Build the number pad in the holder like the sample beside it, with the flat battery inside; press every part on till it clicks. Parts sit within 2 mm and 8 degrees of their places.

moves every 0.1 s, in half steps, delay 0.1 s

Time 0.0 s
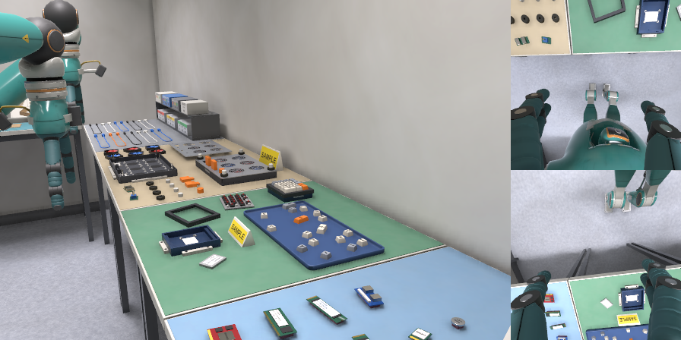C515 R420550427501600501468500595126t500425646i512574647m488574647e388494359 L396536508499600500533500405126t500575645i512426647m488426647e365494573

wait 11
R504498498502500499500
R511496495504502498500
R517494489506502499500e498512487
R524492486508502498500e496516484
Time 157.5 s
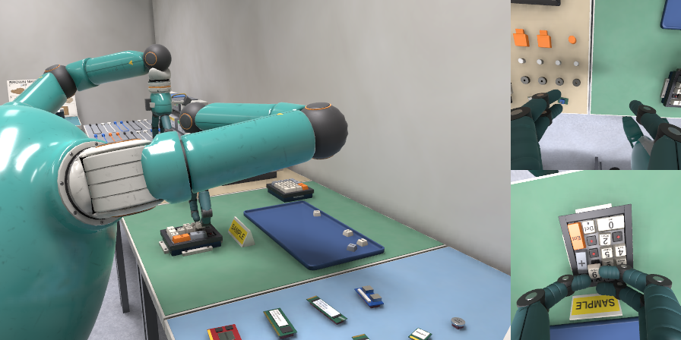C515 R471590482500600500470500595007t500485630i512512631m488507629e529531435 L439560548500600500540500408098t500558645i512443646m488443647e367515563

R497508504500492500500
R499510503
R500510500500498500500
R500508500
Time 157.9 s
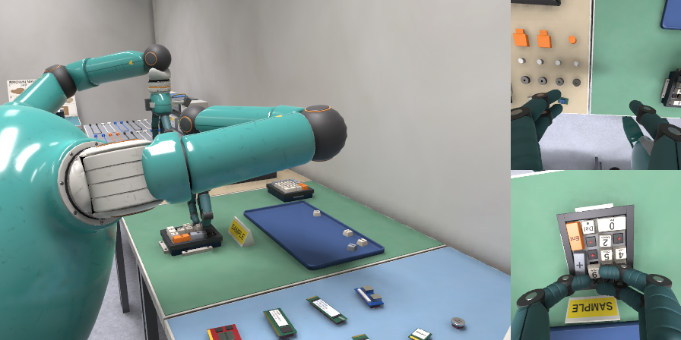C515 R471592482500600500467500594007t500485630i512512631m488507629e529533435 L439560548500600500540500408098t500558645i512443646m488443647e367515563

hold
R500500500
hold
Rt500503499i500496498
R500502500t500501500i500499500
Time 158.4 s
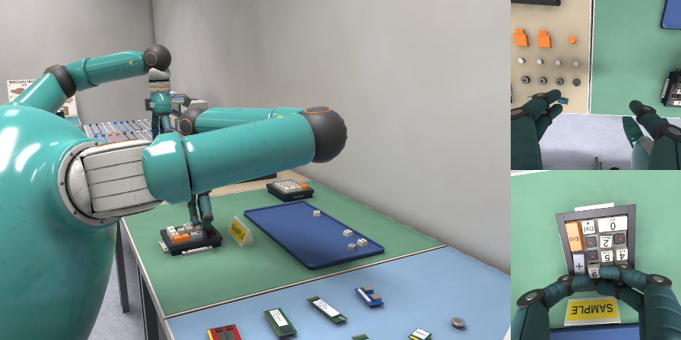C515 R471593482500600500466500594007t500485630i512512631m488507629e529533436 L439560548500600500540500408098t500558645i512443646m488443647e367515563

R500502500500502500500t500499500i500501500m500501500
R500502500t500497500i500502500m500502500
Rt500496500i500504500m500504500
Rt500496500i500505500m500508501
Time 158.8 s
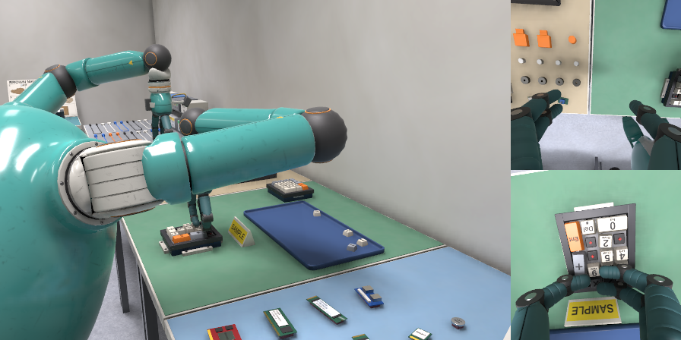C515 R471593482500600500467500594011t500483630i512513631m488509629e529533436 L439560548500600500540500408098t500558645i512443646m488443647e367515563

Rm500508501
Rt500499499
R500500500503500501500
R496494502508500503500
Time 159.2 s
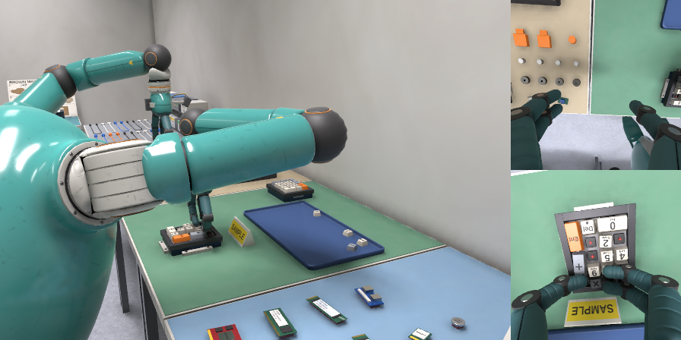C515 R471593483500600500467500594019t500481629i512517631m488517630e529533435 L439560548500600500540500408098t500558645i512443646m488443647e367515563

R494490505513500504500
R487492511519500506500e506496481
R481500516520500508500e504498487
R487514515513500504500e503512496
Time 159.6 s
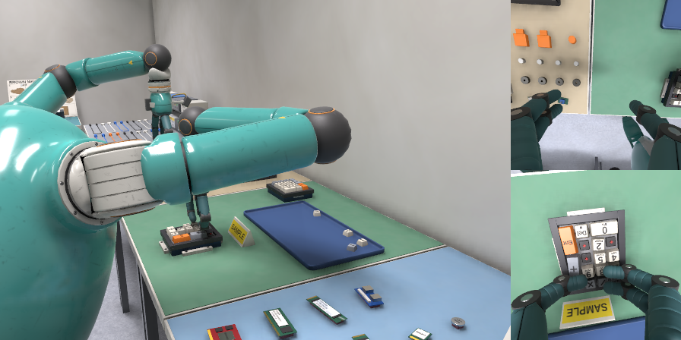C515 R468592485496599513468486594019t500481629i512517631m488517630e530533432 L439559548500600500540500408098t500558645i512443646m488443647e367515563

R495526507505500502500e501520502
R497528504t500500501
R497532504t500500503
Rt500499505
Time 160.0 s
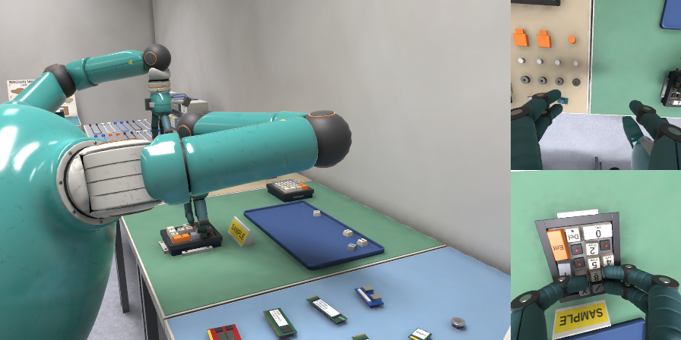C515 R468594486496599515467485593018t500482626i512517631m488517630e530534433 L439559547500600500540500408098t500558645i512443646m488443647e367515562

hold
R497530504t500499506
Rt500499507
R500526504t500494508i500505500m500504500
R506504508504496503500t500493508
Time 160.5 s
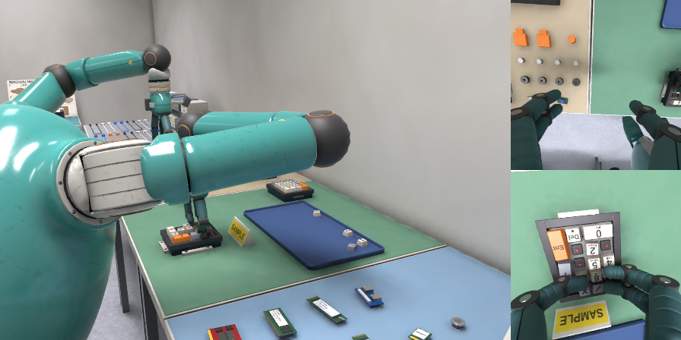C515 R468594486496599513467486593018t500482626i512517631m488517630e530534433 L439559547500600500540500408098t500558645i512443646m488443647e367515563

R519480515504488503500t500492509i500504500
R555472530500474500500t500492507i500501500
R588476541497462499500t500497501
R604486546497456499500t500502496
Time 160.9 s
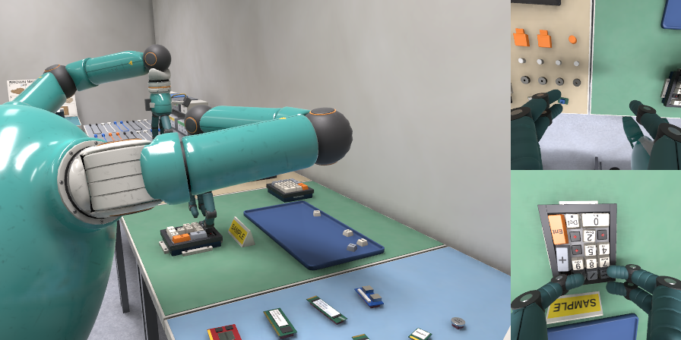C515 R476589491494599512454487588030t500474635i512522631m488521630e531533429 L439560548500600500540500408098t500558645i512443646m488443647e367515563

R607494549496454497500
R607500549496454496500e498500505
R607500549497456495500t500501498
R607500549497456495500
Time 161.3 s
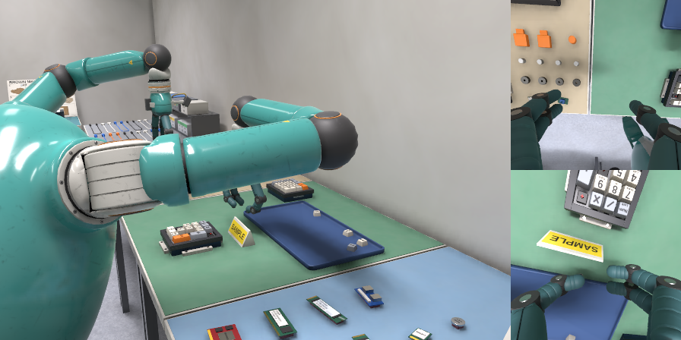C515 R499588501493600506428491568027t500477630i512522631m488521630e531534429 L439559548500600500540500408098t500558645i512443646m488443647e367514562

R606502550496454493500
R607500552498454492500
R606500550499454494500
R606506550499454494500
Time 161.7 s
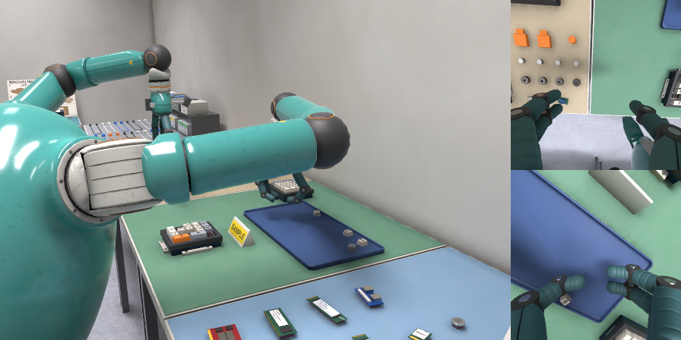C515 R523588512495600502409495541027t500478629i512522631m488521630e528536438 L439560548500600500540500408098t500558645i512443646m488443647e367514562

R595514546500458491500
R565528532500466491500
R533538517499476494500
R511528508501488497500
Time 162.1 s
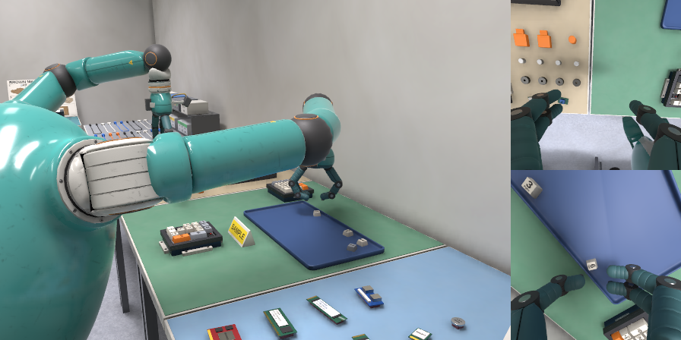C515 R541593519499600499401499514027t500478629i512522631m488521630e523539448 L439560548500600500540500408098t500558645i512443646m488443647e367514562

R502510504
hold
hold
hold
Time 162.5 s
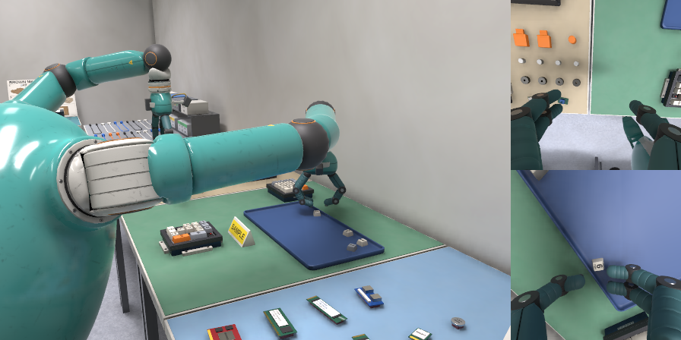C515 R542595520500600500401500510027t500478629i512522631m488521630e523539448 L439559548500600500540500408098t500558645i512443646m488443647e367514562

R496512500500498500500t500504500i500496500m500496500e502498495
R492522497t500505500i500495500m500495500
R494522496i500495500
R497514499t500503500i500495500m500495500
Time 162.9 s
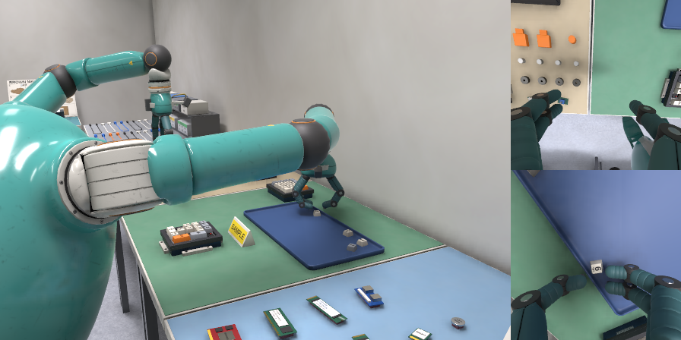C515 R541598520500600500400500509019t500481629i512518631m488517630e524540447 L439560548500600500540500408098t500558645i512443646m488443647e367515563

Rt500503500i500495500m500495500
Ri500495500m500495500
Rt500503500i500495500m500496500
Rt500503500
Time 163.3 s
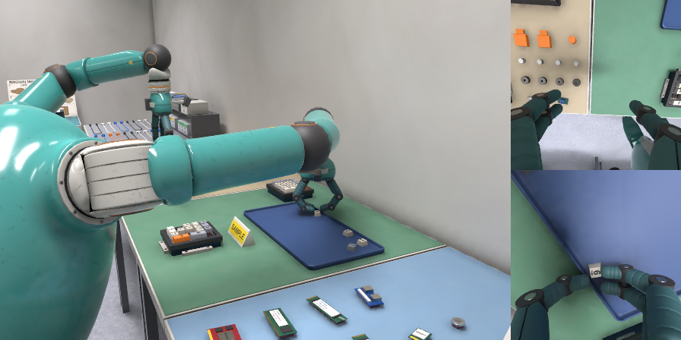C515 R540599520500600500400500510011t500484629i512512631m488512630e524541447 L439559548500600500540500408098t500558645i512443646m488443647e367515563

Rt500503500
R500498500t500500499i500499499
R498480501500506500500t500501499i500497498m500498499
R494458496500518500500
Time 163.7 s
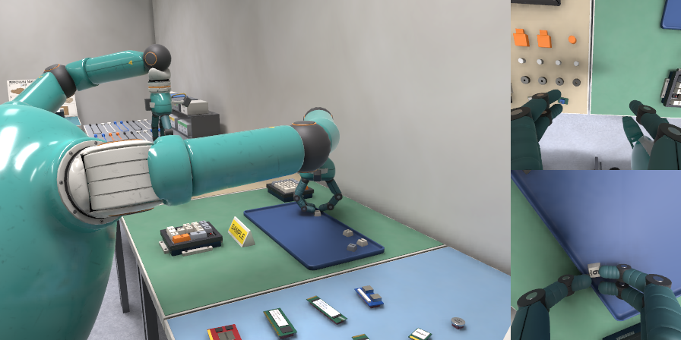C515 R540599520500600500401500510009t500485629i512512631m488510630e524540447 L439560548500600500540500408098t500558645i512443646m488443647e367515563

R471450483500544500500t500503499i500496498m500498499
R446454469500568500500
R430472459499580498500m500499500e521476452
R421490454497586499500m500499500
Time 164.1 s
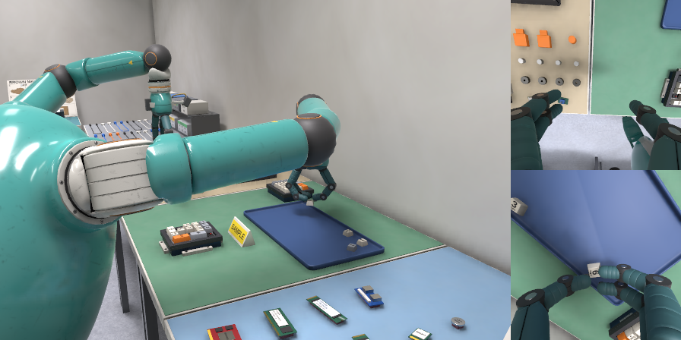C515 R532589515500600500411500546008t500485629i512511631m488508629e527535439 L439560548500600500540500408098t500558645i512443646m488443647e367515563

R414498454498588501500i500495498
R413500452501588502500m500499500
R412502450501590502500
R412500450498590501500e506488477
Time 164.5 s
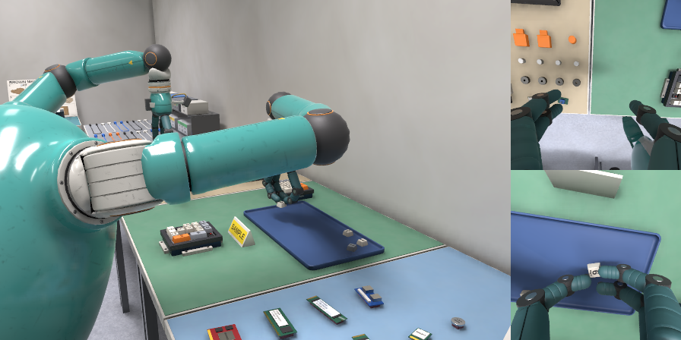C515 R514588505501600501458500591007t500485629i512511631m488507629e530533431 L439560548500600500540500408098t500558645i512443646m488443647e367515563

R411500453498590501500e502480486
R413500452498590501500
R413500452501590502500
R412502450500590500500
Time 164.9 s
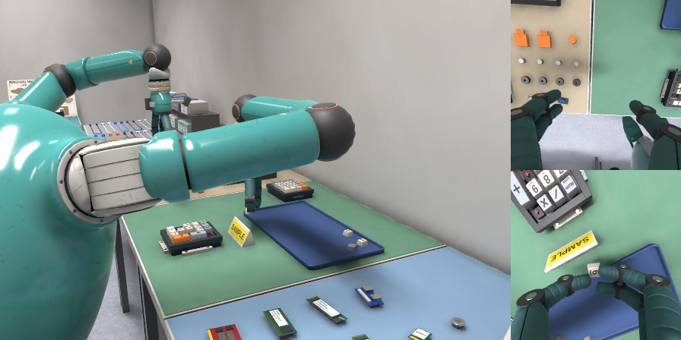C515 R494588494501600500524500597007t500485629i512511631m488507629e531530429 L439559548500600500540500408098t500558645i512443646m488443647e367515563

R413498452498590501500
R414500454498588501500e492484520 Le500502500
R416502453500588500500e487478527
R430504459500576500500e490488525
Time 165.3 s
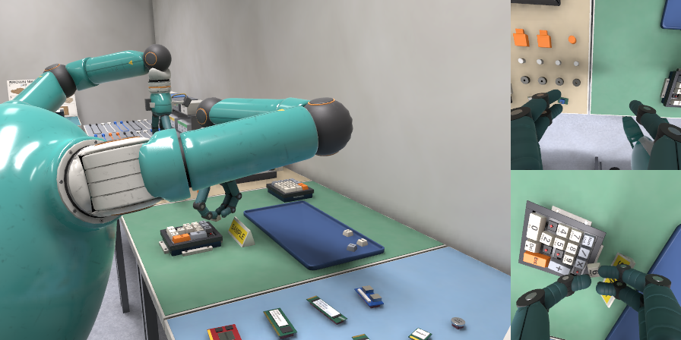C515 R475588483501600500579499562007t500485629i512511631m488507629e529527433 L439560548500600500540500408098t500558645i512443646m488443647e367515563

R447510471501558502500e488498526
R470510484499534503500
R488506495498514501500
hold
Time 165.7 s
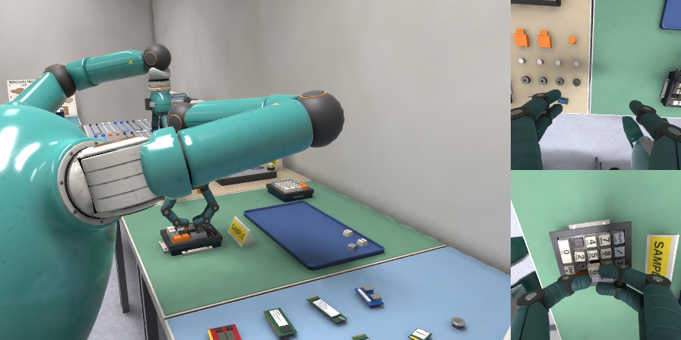C515 R465590478500600500595500530007t500485629i512511631m488507629e527527437 L439559548500600500540500408098t500558645i512443646m488443647e367515563

hold
R504504500500496500500
R505508502500494500500
R505512502
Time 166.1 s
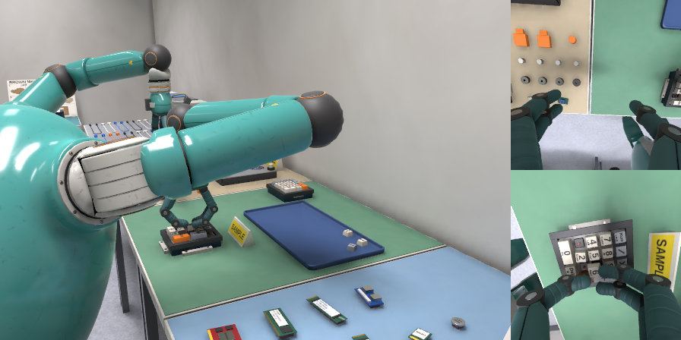C515 R466591478500600500595500531007t500485629i512511631m488507629e527527436 L439560548500600500540500408098t500558645i512443646m488443647e367515563

R503512501
R500506500
hold
hold
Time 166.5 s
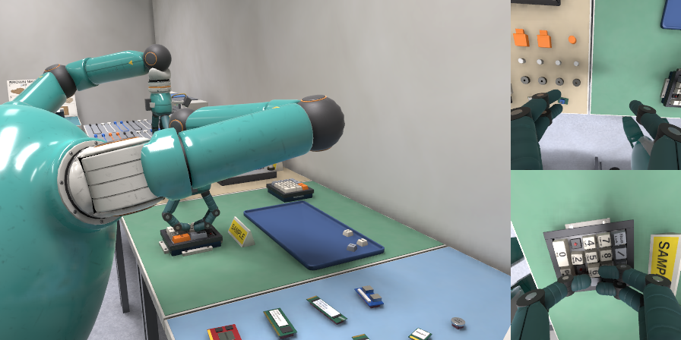C515 R466592478500600500595500532007t500485629i512511631m488507629e528528436 L439560548500600500540500408098t500558645i512443646m488443647e367515563

R500502500i500496498
R500504500t500501500i500499500
Rt500499500i500501500m500501500
Rt500497500i500503500m500503500
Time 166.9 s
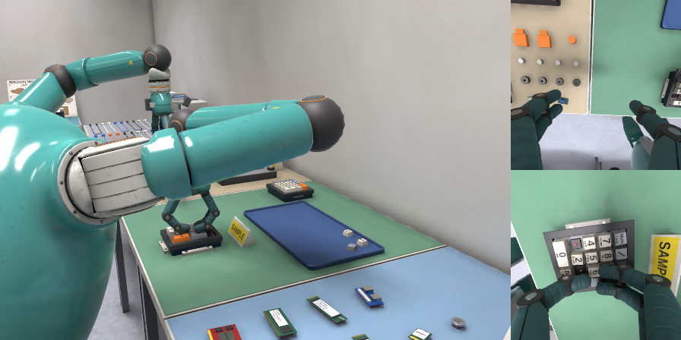C515 R466593478500600500595500532007t500486629i512511631m488507629e528528437 L439560548500600500540500408098t500558645i512443646m488443647e367515562

Rt500496500i500504500m500504500
Rt500496500i500506500m500509501
Rt500498500
hold
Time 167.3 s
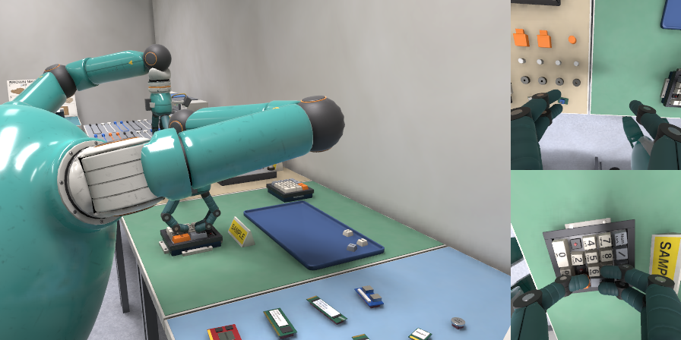C515 R466593478500600500595500532016t500481629i512516631m488513630e528528437 L439560548500600500540500408098t500558645i512443646m488443647e367515562

R501498502502500499500
R502494504504500494500i500500499
R506490508504500487500m500501500
R512494514505500479500
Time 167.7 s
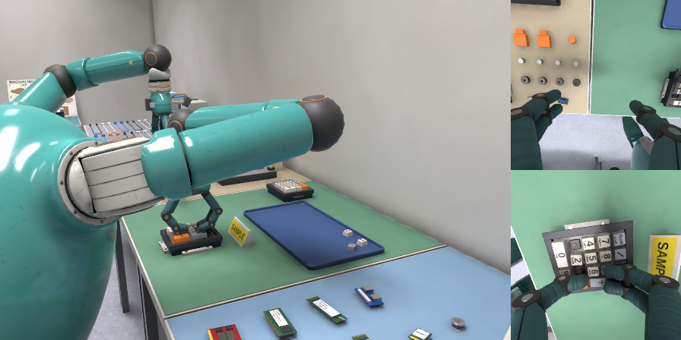C515 R466592478504600502595496532019t500481629i512517631m488517630e527527438 L439560548500600500540500408098t500558645i512443646m488443647e367515562

R515500517507500479500
R513514512504500487500
R506524504
R504528500
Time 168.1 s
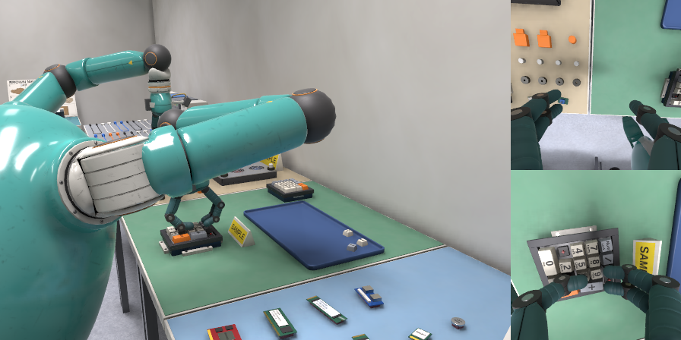C515 R469593481515599505594484531018t500482627i512517630m488517630e525527442 L439559548500600500540500408098t500558645i512443646m488443647e367515562

R507530501
R510526502t500498505
R510524502t500497507
Rt500497508
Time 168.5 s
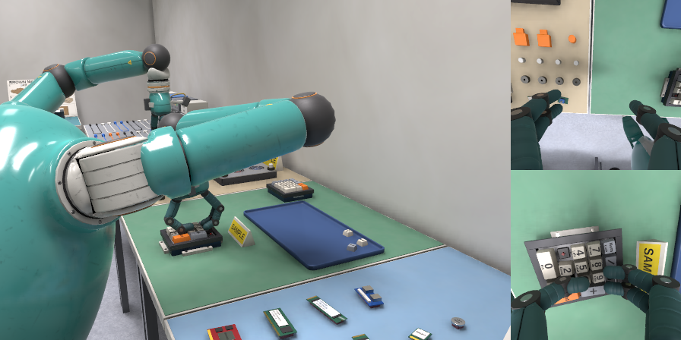C515 R468594481514599506594485532017t500483624i512517630m488517630e525528442 L438559548500600500540500408098t500558645i512443646m488443647e367515562

Rt500496509i500501501
R512518501t500491510i500505501m500504500
R518498500499494498500t500489511i500506501
R532480497499480498500t500488510i500504500
R561476487497456499500t500491507i500501500
